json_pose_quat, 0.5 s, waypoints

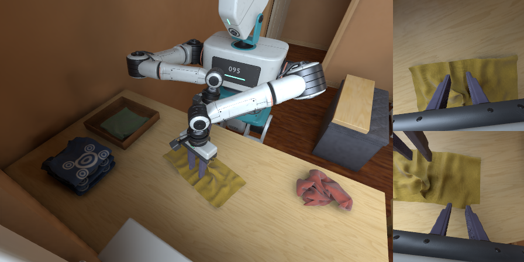R 344 -48 64, 22 -9 -97, -37 -93 0, 35. L 505 18 52, 2 -1 -100, -29 -96 0, 40. Base. Camera 881 220 690, -62 -33 -71, -47 88 0
{"right": {"position": [0.344, -0.048, 0.064], "rotation": [0.024, 0.975, -0.186, 0.119], "gripper": 0.035}, "left": {"position": [0.505, 0.018, 0.052], "rotation": [0.004, 0.989, -0.145, 0.013], "gripper": 0.040}, "base": [0.000, 0.000, 0.000]}

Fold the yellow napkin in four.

{"right": {"position": [0.339, -0.060, 0.059], "rotation": [0.019, 0.975, -0.206, 0.086]}, "left": {"position": [0.431, 0.124, 0.064], "rotation": [0.005, 0.995, -0.085, 0.053], "gripper": 0.036}}
